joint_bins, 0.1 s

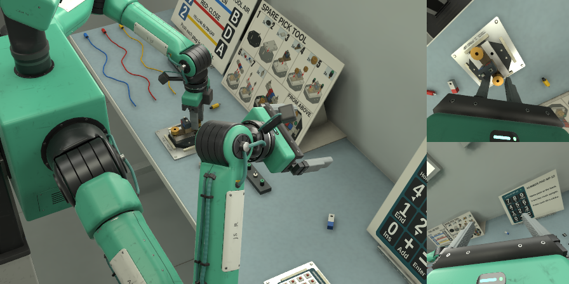R joints 11 65 45 138 80 -87 -135, 435 -425 1360, 90 18 -40, 4 -94 -34, 110. L joints 81 48 -101 114 -103 77 -157, 503 208 935, 0 0 -100, 71 71 0, 33. Torso joints 724. Base. Camera -122 -1189 2125, 33 69 -64, 89 -45 -2

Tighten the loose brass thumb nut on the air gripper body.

128 128 128 128 128 128 128 255 128 128 128 128 128 128 128 89 128 128 128 128
